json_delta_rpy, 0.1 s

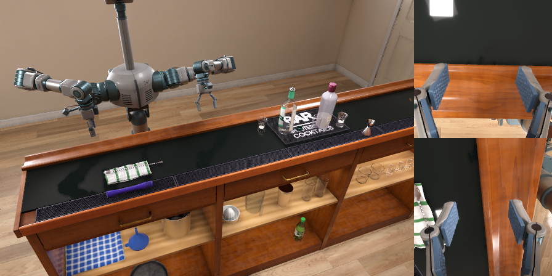R 340 -281 153, 0 0 -100, -99 11 0, 60. L 377 307 151, 48 -4 -88, -8 -100 0, 78. Base. Camera 1682 -259 1045, -73 31 -61, 40 92 0

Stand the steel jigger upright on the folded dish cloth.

{"base": {"forward": 0.1, "left": 9.0, "turn_left": 0.0}}
